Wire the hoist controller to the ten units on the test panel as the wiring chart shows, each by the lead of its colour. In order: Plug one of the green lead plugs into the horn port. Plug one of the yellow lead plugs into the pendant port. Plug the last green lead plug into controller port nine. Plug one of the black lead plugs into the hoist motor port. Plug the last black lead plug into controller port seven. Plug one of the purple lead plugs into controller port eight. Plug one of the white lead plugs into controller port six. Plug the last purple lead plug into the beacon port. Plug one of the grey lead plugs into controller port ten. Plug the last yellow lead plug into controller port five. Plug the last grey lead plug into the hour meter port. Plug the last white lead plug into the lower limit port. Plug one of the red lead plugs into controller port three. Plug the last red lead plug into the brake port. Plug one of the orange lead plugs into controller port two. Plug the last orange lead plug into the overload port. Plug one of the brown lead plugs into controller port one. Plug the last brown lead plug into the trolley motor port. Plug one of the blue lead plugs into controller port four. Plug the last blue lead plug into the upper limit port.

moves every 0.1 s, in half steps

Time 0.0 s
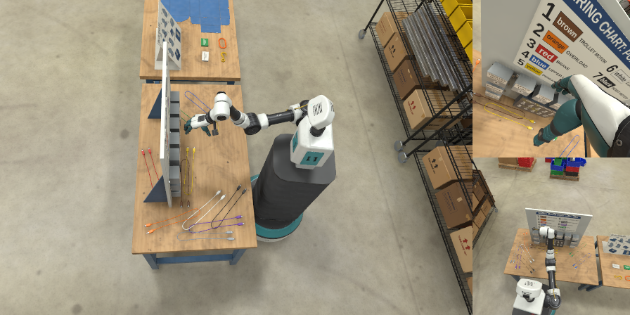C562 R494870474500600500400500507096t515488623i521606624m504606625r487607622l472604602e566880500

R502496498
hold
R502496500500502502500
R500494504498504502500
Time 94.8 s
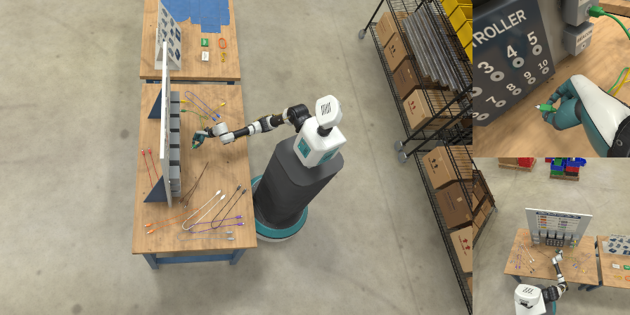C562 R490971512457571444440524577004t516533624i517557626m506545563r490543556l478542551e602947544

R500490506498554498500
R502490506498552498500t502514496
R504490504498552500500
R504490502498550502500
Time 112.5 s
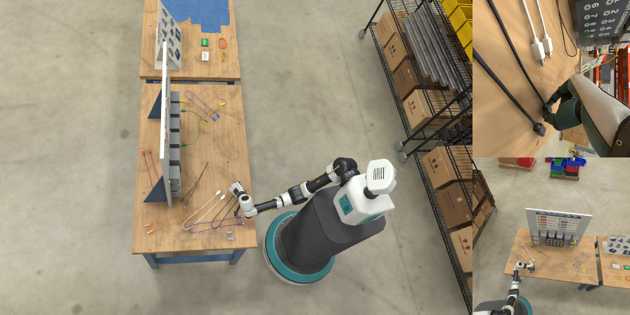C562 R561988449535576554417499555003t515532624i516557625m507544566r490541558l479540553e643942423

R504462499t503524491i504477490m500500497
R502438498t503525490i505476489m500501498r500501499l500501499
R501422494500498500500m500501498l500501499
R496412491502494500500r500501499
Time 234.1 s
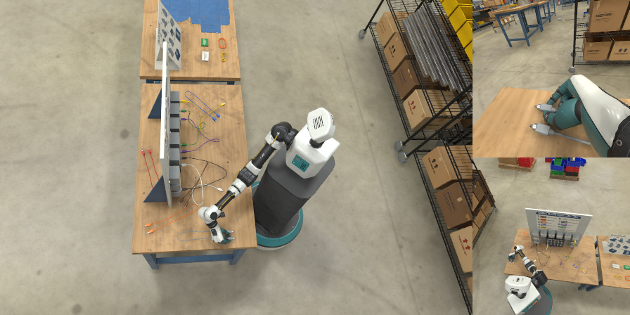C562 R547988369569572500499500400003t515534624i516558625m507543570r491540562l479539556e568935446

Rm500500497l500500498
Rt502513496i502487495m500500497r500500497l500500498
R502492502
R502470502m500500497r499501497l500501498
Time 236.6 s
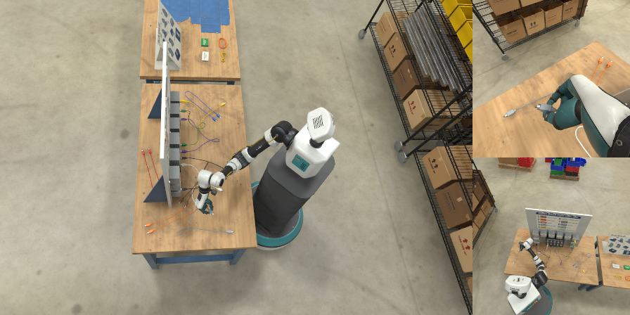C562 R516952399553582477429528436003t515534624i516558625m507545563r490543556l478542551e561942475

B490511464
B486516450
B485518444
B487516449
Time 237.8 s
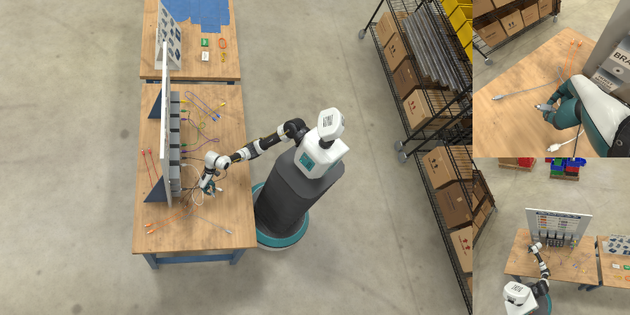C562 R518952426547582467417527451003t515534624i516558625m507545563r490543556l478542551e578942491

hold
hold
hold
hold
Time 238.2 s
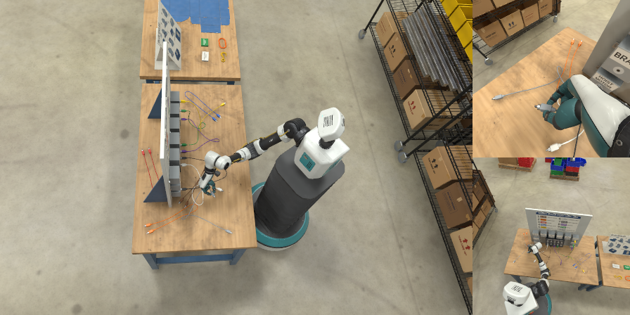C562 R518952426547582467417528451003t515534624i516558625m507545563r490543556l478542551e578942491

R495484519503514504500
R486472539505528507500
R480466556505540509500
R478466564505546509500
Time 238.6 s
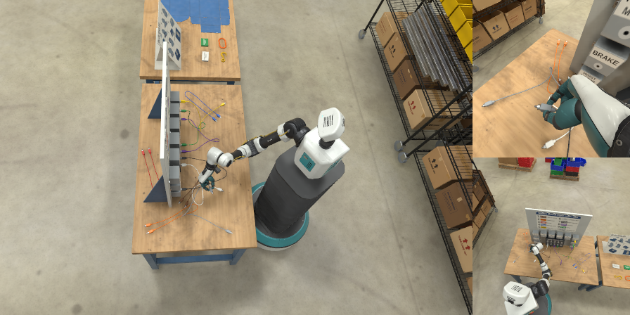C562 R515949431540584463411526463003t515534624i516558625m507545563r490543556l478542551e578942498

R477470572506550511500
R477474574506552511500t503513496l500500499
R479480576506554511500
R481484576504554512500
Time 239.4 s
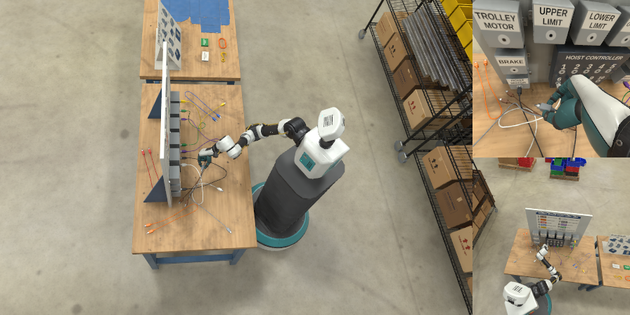C562 R503942465489589456409509541003t516534624i516558625m507545563r490543556l478542551e583938524

R487500583500552514500
R488504581500552516500
R489510585500552516500
R491516586498552516500
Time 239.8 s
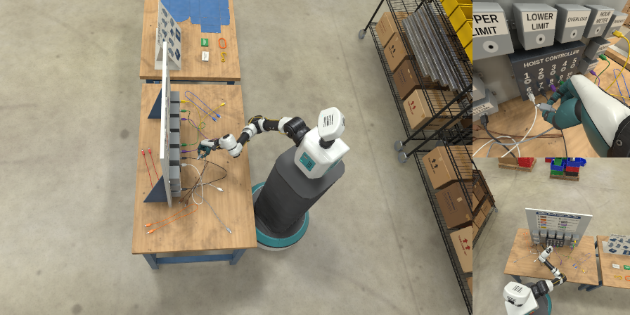C562 R500943483464586465430500572003t517534624i516558625m507545563r490543556l478542551e586934536

R494526592497552517500
R496536594497552517500
R498546593497550517500t500514496i502488496
R500556591494546515500
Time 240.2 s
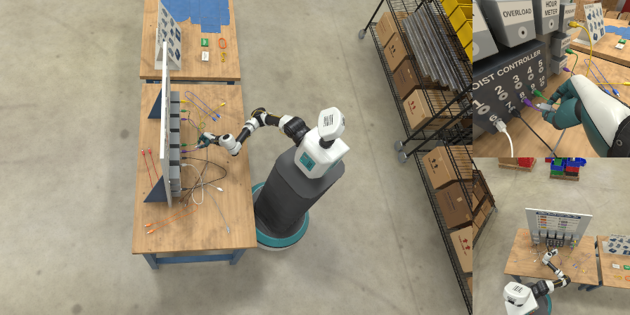C562 R498951504443580480461496592003t517534624i516558625m507545563r490543556l478542551e591929545

R504564592492542515500
R504566588492538513500
R489558571493530509500
R469548549495522507500
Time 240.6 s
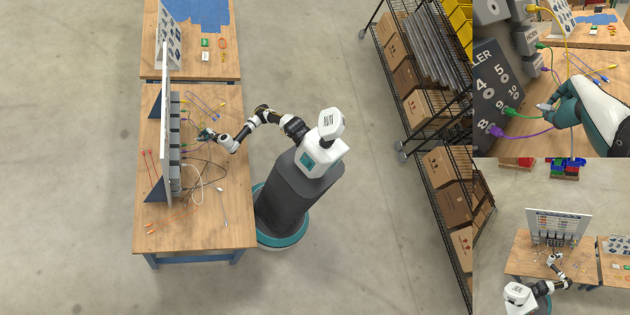C562 R497964522433574493488499599003t516534624i516559625m507545563r490543556l478542551e595927549

R451530524497512505500
R439516501
R436506492
R442504491
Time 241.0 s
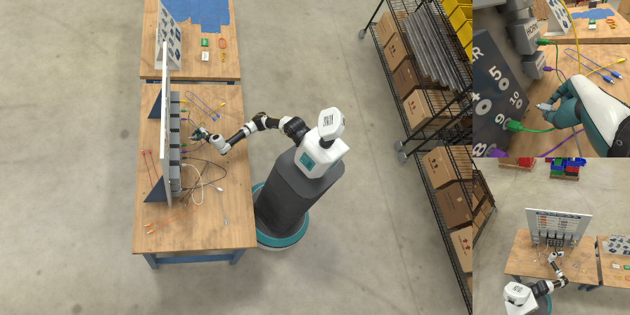C562 R486969526431572495493500600003t516534624i516559625m507545563r490543556l478542551e591934539

R465500493
hold
hold
hold
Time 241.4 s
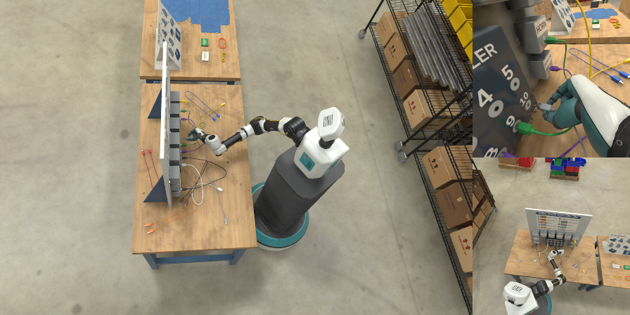C562 R480970525431572495493500600003t516534624i516559625m507545563r490543556l478542551e588936534

R496496499
R490496498500498500500
R487496496
R489496496500498498500
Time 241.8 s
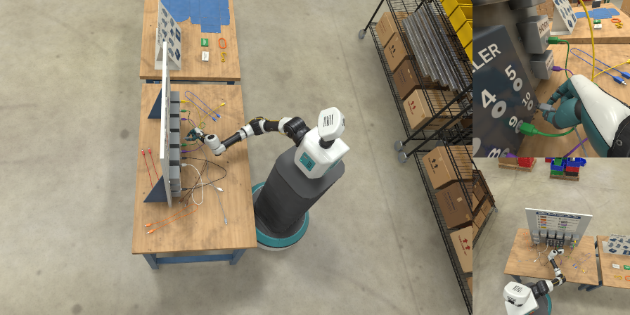C562 R478970525431572495492500600003t516534624i516559625m507545563r490543556l478542551e587936533

R491496495
R493496497
R494496499
R492496499
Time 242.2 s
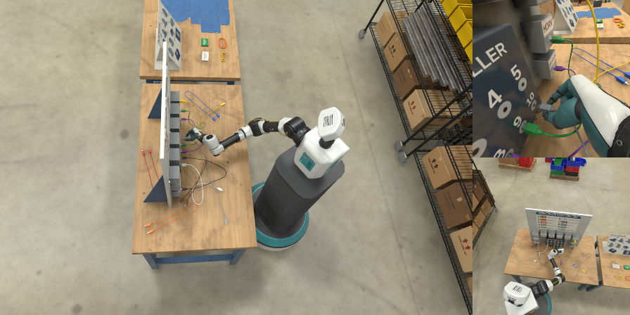C562 R476970524432573494492500600003t516534624i516559625m507545563r490543556l478542551e586936531

R493496497
R493496497
Rt500511496i502487495
hold
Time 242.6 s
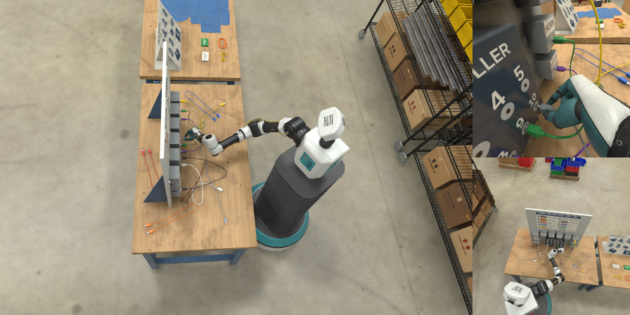C562 R475970524432573494492500600000t515536624i516558625m507545563r490543556l478542551e585937530

hold
hold
Rt502520492i504480491m500500501r500499501l501500501
R498498498t504531484i507469483
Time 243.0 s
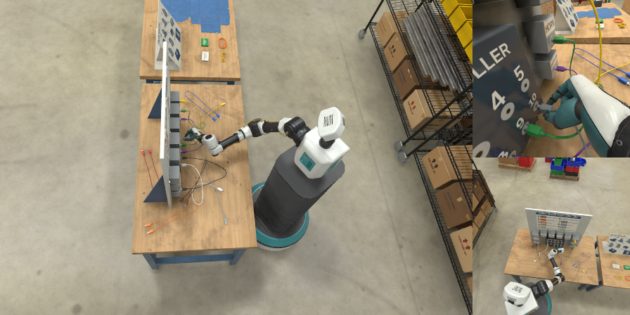C562 R475970524432573494492500600001t515535624i517558625m507545563r490543556l478542551e585937530

R493498495t504532484i505468483
R489498492t504532484i504467482r500501500
R486498490t506532484m500500499
R484498488
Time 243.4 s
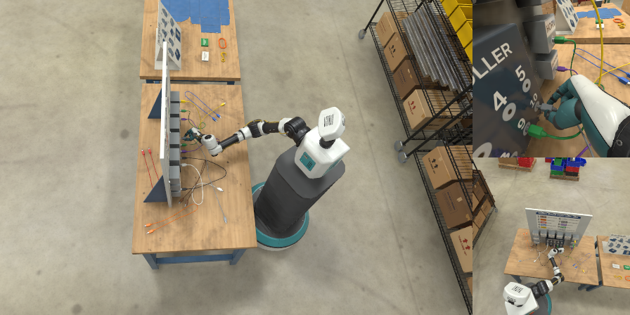C562 R474970524432573495492500600001t513536623i516558625m507545563r490543557l478542551e584937528

R482498489500498500500
R480498487
R480500487
R482498487
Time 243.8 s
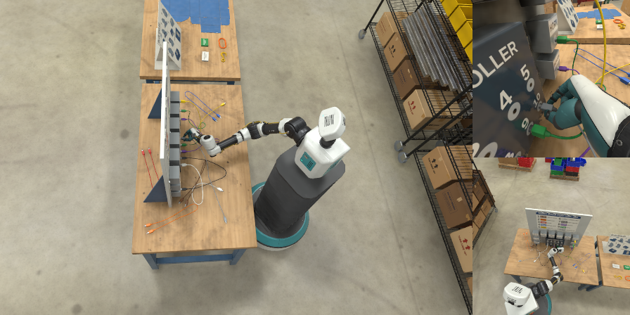C562 R473970524432573495493500600001t513536623i516559625m507545563r490543557l478542551e583937526

hold
R484498488
R491498491
R497498494
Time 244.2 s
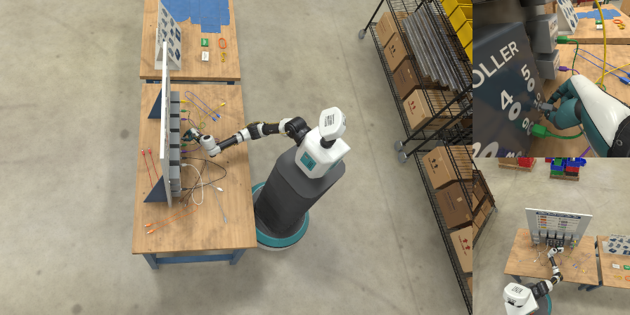C562 R473970524432573495493500600001t513536623i516559625m507545563r490543557l478542551e583938525

R504498497
R508498499
hold
R506496497
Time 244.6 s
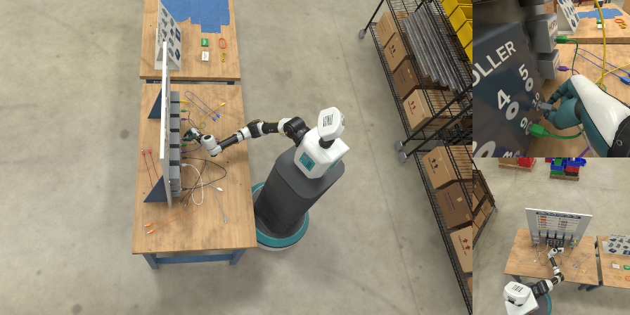C562 R473970524432573494492500600001t515536623i516559625m507545562r490543557l478542551e584937528

Rt503532484r499500499l500500499
hold
R502496500500500500500
hold
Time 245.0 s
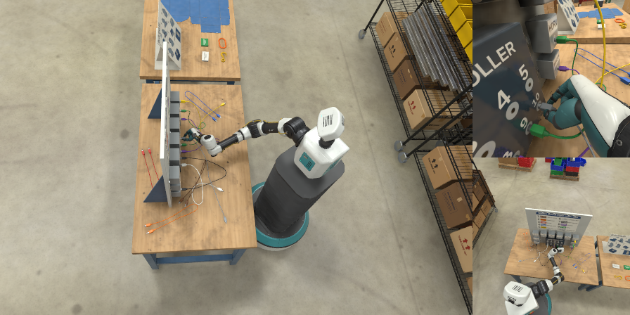C562 R473970524432573494492500600001t515536623i516559625m507545562r489543556l478542551e584937528

hold
hold
R502496500
hold
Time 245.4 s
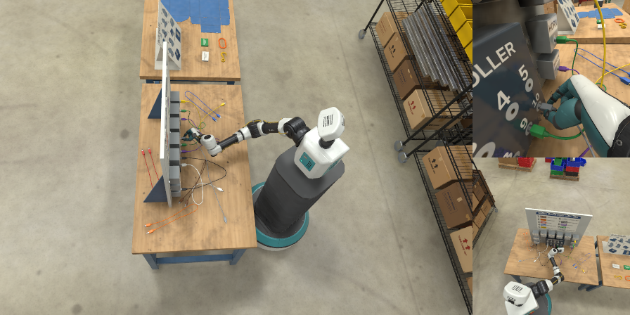C562 R473970524432573494492500600001t515536623i516559625m507545562r489543556l478542551e584937528

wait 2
Rt503531485i507467482
Rt501516495i503483494
Rt500499500i500501500
Rt500498500i500502500
Rt500496500i499504500
Rt500492500i499508500m500499503r500498502l500499502
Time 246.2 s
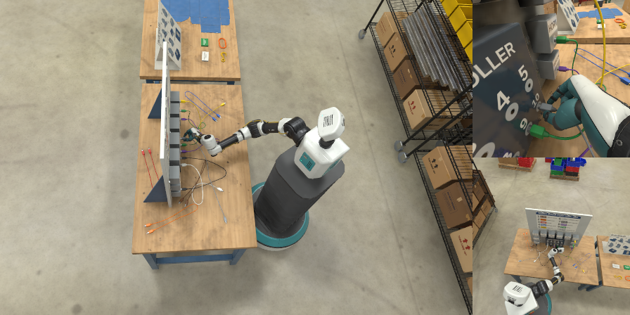C562 R473970524432573494492500600006t514533624i515562626m507545562r489543556l478542551e584937528

Rt500491500m500499504r500499504l500499503
Rt501495500m499499508r500498507l501498506
Rm499500505l501500504
Rr500500504l501500502
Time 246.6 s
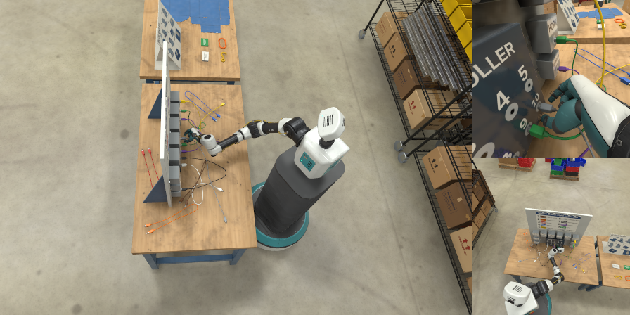C562 R473970524432573494492500600016t515525624i515569626m506543569r490541561l478540555e584937528

Ri500499500m500500502r500500502l500500502
Rm500500502r500500502
Rm500500502l500500502
Rm500500502r500500502
Rm500500502r500499501l501500501
Rm500500502
R514490500m500501502
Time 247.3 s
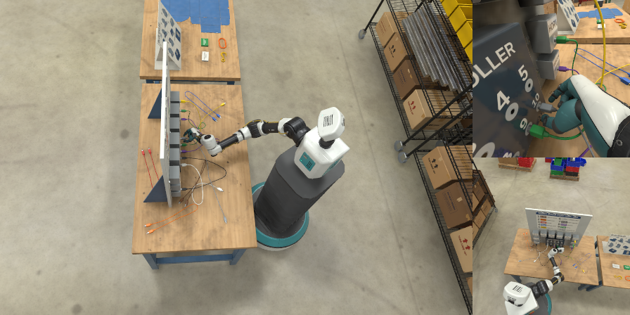C562 R473970524432573494492500600016t515525624i515569626m506543573r490540566l478540559e584937528

R534480499l500499501
R549474501
R553472502
R555474504
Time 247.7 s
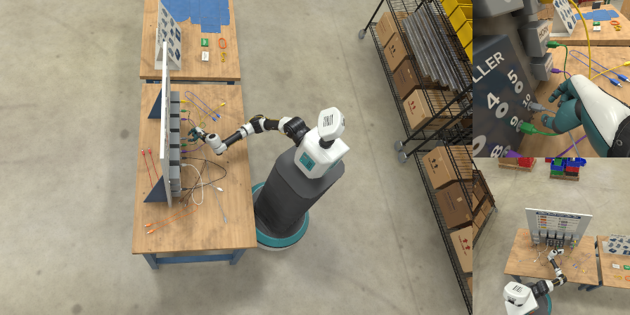C562 R481966524432573494492500600016t515525624i515569626m506544574r490540566l478539560e588934537

R557478503
R557482499502498498500
R560484495503498495500
R555490489504496489500
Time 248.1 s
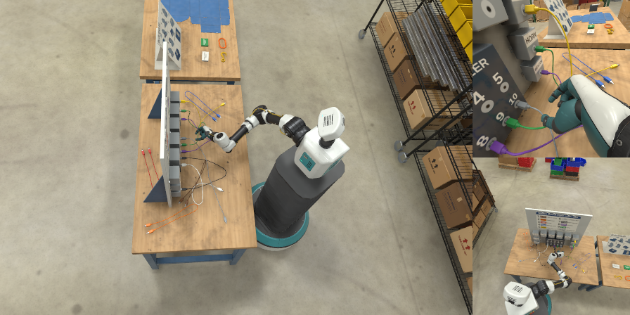C562 R492963525432573494491499600016t515525624i515569626m506544574r490540566l478539560e593926549

R544498483508494485500
R528502486508494485500
R513502490
hold
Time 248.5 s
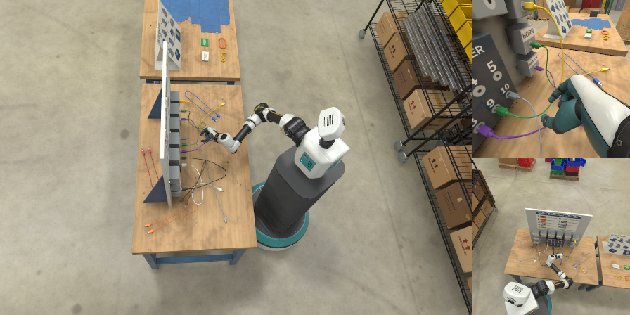C562 R500963522439579495487496599016t515525624i515569626m506544574r490540566l478539560e594925551

hold
hold
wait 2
R497496496
hold
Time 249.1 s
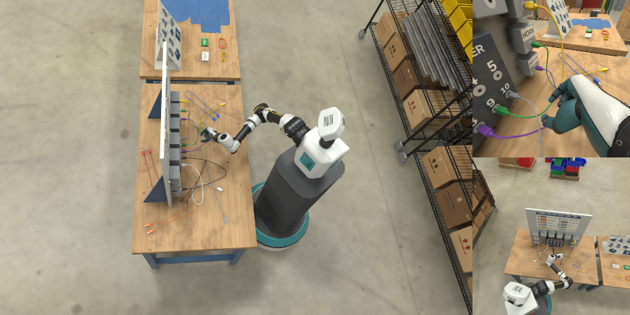C562 R500963522439579495487496599016t515525624i515569626m506544574r490540566l478539560e594925550

hold
hold
B499500500
R502498498 B490498501
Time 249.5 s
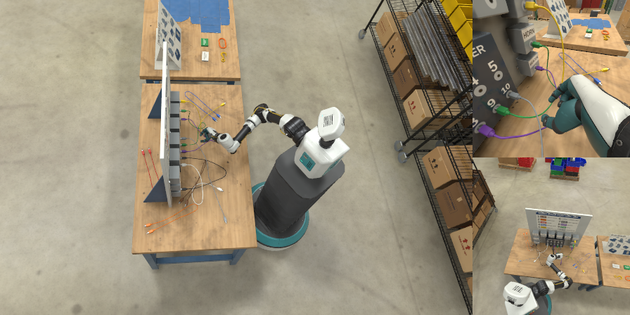C562 R500963522440579495487496599016t515525624i515569626m506544574r490540566l478539560e594926550

B476496501
B463493502
B455492502
B455492502
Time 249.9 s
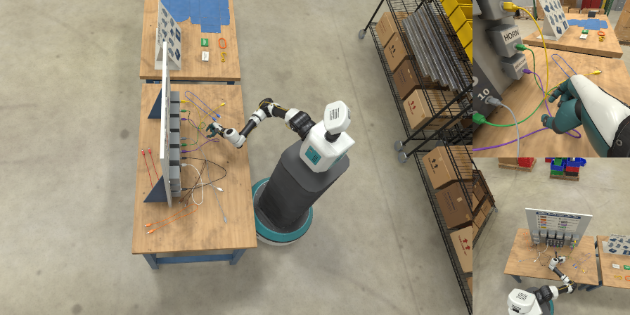C562 R509963532439579495487496599016t515525624i515569626m506544574r490540566l478539560e603925561

B462493501
B475495501
hold
hold
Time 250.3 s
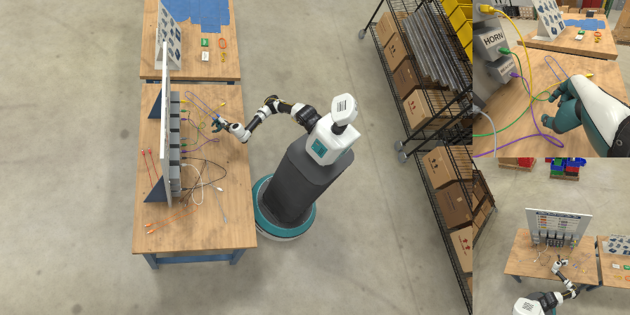C562 R517963540439579495486496599016t515525624i515569626m506544574r490540566l478539560e610927568

hold
hold
R507496505
hold
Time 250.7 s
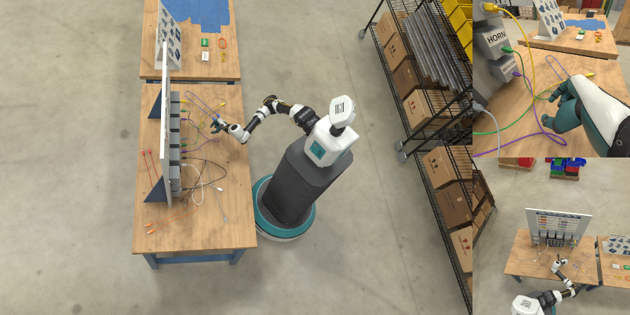C562 R516963540439579495486496599016t515525624i515569626m506544574r490540566l478539560e610926568

hold
hold
hold
R500502512508498489500
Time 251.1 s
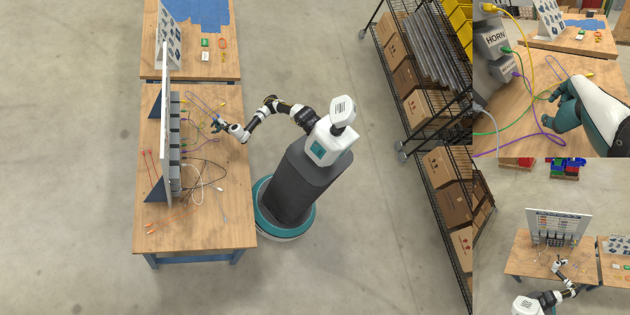C562 R516963540440580495486496599016t515525624i515569626m506544574r490540566l478539560e610926569

R500506530517498477500
R501506546522496469500
R504506552523494462500
R505506560526494458500
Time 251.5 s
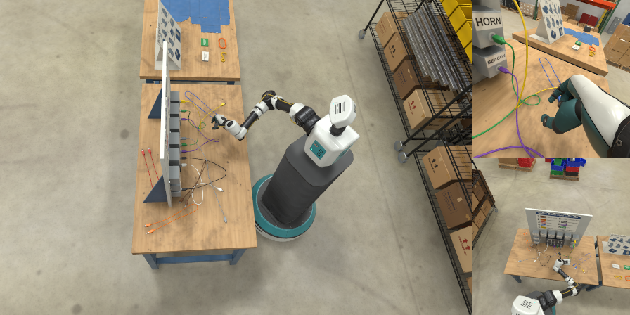C562 R517966551461592507480484597016t515525624i515569626m506544574r490540566l478539560e606919572

R505506564526494456500
R508504566524492454500
R508502570523492452500
R510500571519492453500
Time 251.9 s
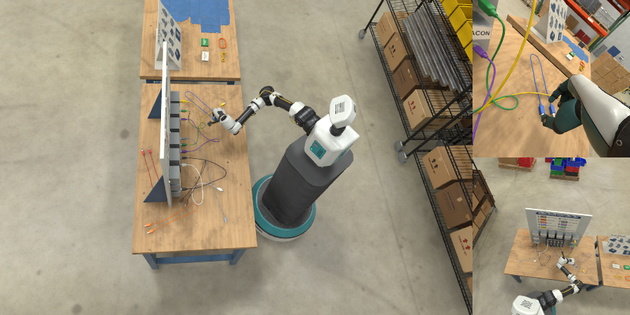C562 R520968566493597522468477592016t515525624i515569626m506544574r490540566l478539560e601911574

R513498575517490453500
R515494577517488453500
R518494580515488451500
R518494582513488452500
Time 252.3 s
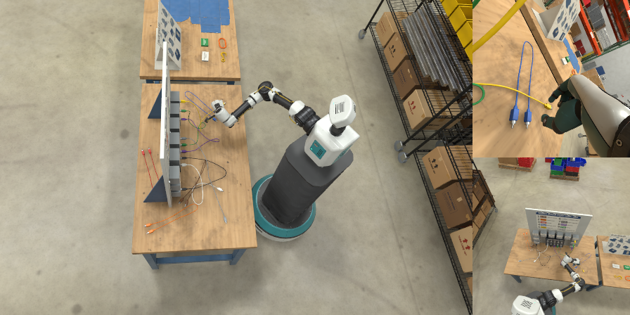C562 R524968581520593532455480587016t515525624i515569626m506544574r490540566l478539560e597903576

R520490584511488450500
R525488585509488450500
R524488583505488455500
R522500569505488465500
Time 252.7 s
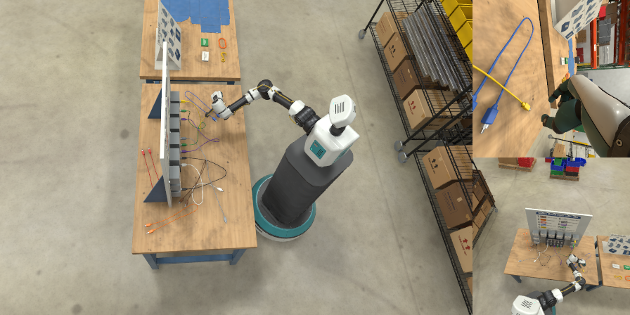C562 R529966601550577540442496581016t515525624i515569626m506544574r490540566l478539560e595900576

R519514548502492475500
R513530522502496488500
R507536505501498496500
R503524495
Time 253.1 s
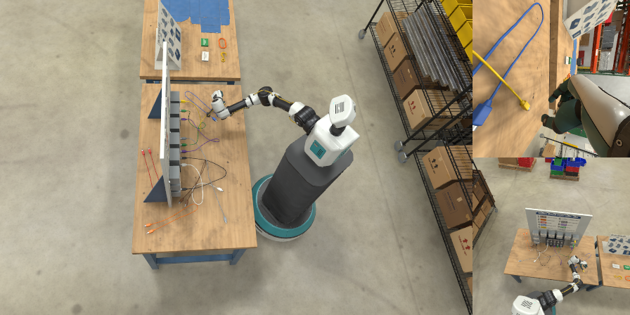C562 R531973606555572542439501579016t515525624i515569626m506544574r490540566l478539560e598911572

R503506495
hold
hold
hold
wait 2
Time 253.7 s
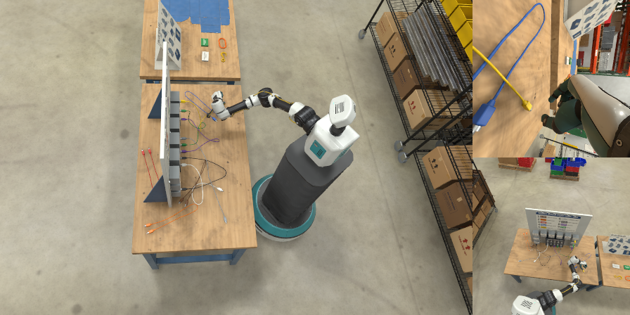C562 R531973606555572542439500579016t515525624i515569626m506544574r490540566l478539560e598913571

R504494499
hold
hold
hold
R504504499
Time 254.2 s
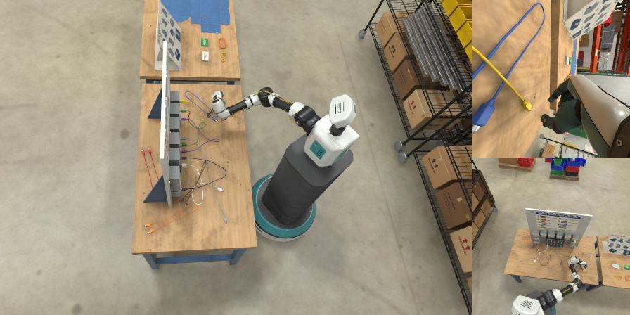C562 R531973606555572542439500579016t515525624i515569626m506544574r490540566l478539560e598912571

R506516499500498500500
R508526499
R506528501500498500500
R506532501
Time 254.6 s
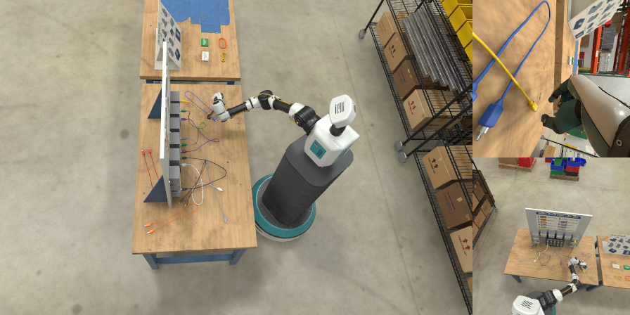C562 R532979606555572543438500579016t515525624i515569626m506544574r490540566l478539560e599917569

R506532501
R506528501
R504522501
R504518499
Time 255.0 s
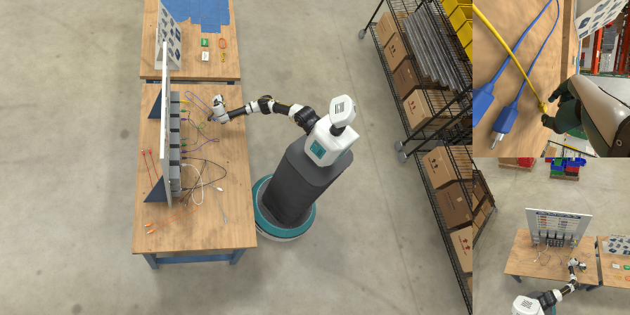C562 R533985607555572543438500578016t515525624i515569626m506544574r490540566l478539560e599923564

R504514499
R504506499
hold
hold
Rt500503501i501493500
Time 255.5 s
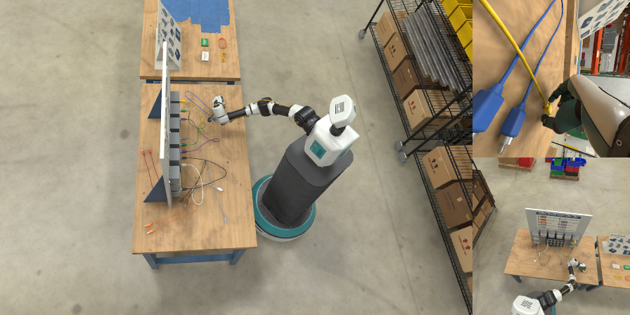C562 R533988607554572543438500578016t515525624i515569626m506544574r490540566l478539560e599925562

hold
Rt500504500i501493499
Rt500506500i501493500
Ri500494500
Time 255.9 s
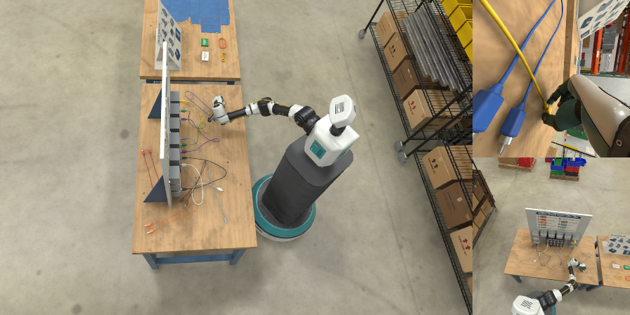C562 R533988607554572543438500578008t515530625i516560626m506544575r490540566l478539560e599925562

Rt500505500i500495500
Rt500503499i500496499
Rt500508497i501491496m500500498r500501499l501501498
Rt501513495i502486494m500500497r500500497
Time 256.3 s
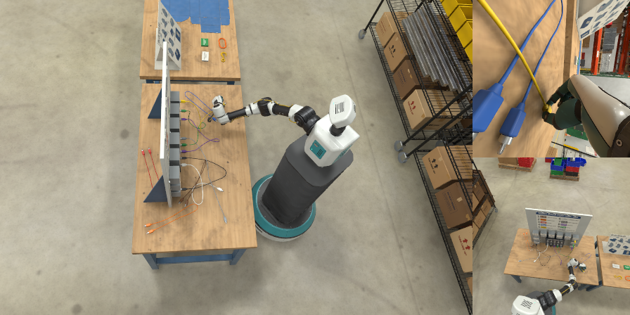C562 R533988607554572543438500578005t515531625i516557626m506544574r490540566l478539559e599924562

Rt501515495i502486494m500500497l501501497
Rm500500497r500500497
Rm500500497r500500497l501500498
Rm500500497r500500497l500500498
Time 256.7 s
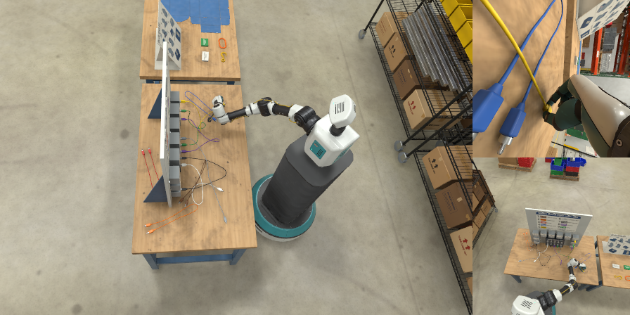C562 R533988607554572543438500578004t515532624i516557625m506544570r490540562l479540556e599924562

Rm500500497r500500497l500500498
hold
R502482498m500500497r500501497l500501498
R502456500
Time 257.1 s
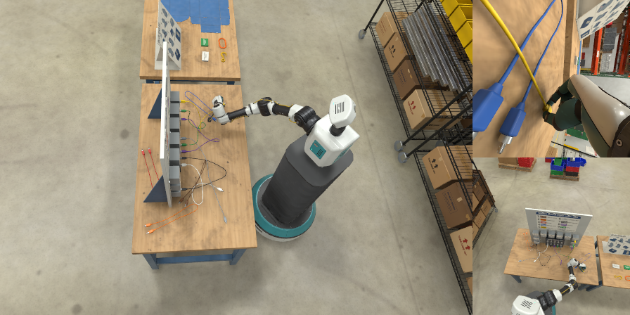C562 R533987607554572543438500578004t515532624i516557625m507544567r490540559l479540554e599924563

R495430493501494496500m500500497r500501498l500501498
R484416476503486490500
R474412457504476483500m500501498r500501499l500501498
R466410444503468479500
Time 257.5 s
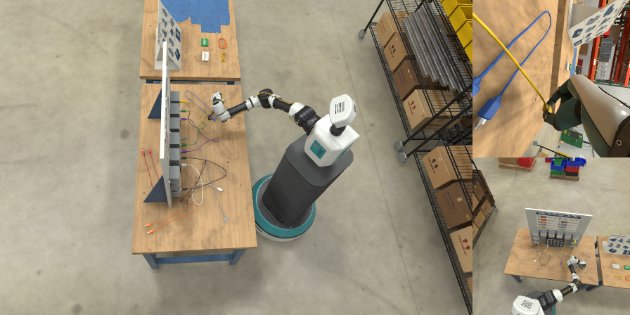C562 R529972603554568550430503572004t515532624i516557625m507545564r490541557l478541552e598913571

R462412437502462475500
R462412433504460475500m500500499r500501499
R464420435502458475500
R466428432500456476500
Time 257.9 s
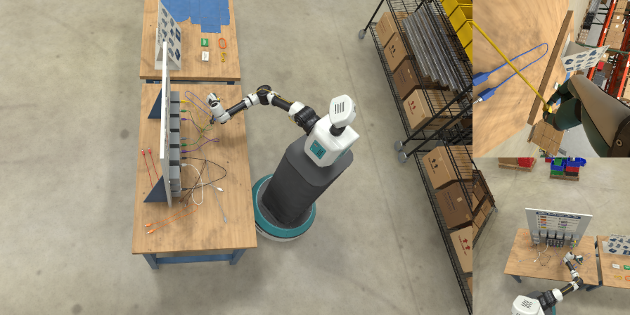C562 R521954590548557566414515549004t515532624i516557625m507545563r490542556l478542551e594906572

R470440434501454478500
R474452433499454480500
R476460433497452480500
R476468435497452480500
